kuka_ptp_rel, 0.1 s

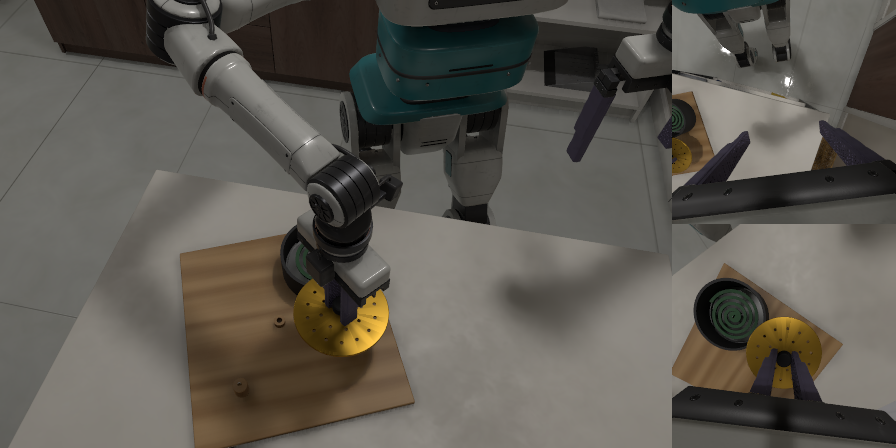R joints 107 48 -115 86 -78 79 -83, 522 -313 101, 1 0 -100, 89 46 1, 25. L joints 111 29 -87 97 -70 101 -109, 428 103 261, 0 0 -100, 0 100 0, 128. Torso joints 352. Base. Camera 881 -391 813, -57 11 -81, 19 98 0

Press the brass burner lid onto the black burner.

R: PTP_REL {A1 1.39, A2 3.80, A3 -0.19, A4 6.44, A5 -1.37, A6 0.53, A7 2.88}
R: GRIP(0.5)
